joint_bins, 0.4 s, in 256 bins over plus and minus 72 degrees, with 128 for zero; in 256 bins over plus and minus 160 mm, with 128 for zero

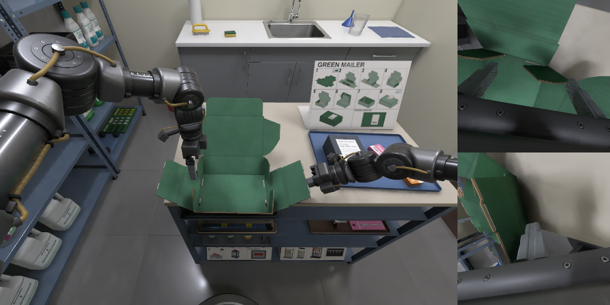R joints 77 56 -110 99 -23 23 -43, 497 -234 934, 8 77 -64, -2 -64 -77, 0. L joints 99 7 -121 77 -65 21 70, 562 114 981, -11 0 -99, 99 -1 -11, 110. Torso joints 826. Base. Head 0 48. Camera 129 0 1520, 67 0 -74, 0 -100 0

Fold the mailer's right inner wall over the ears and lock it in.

128 128 128 128 128 128 128 1 128 131 130 137 128 123 133 254 128 128 128 128 128 128
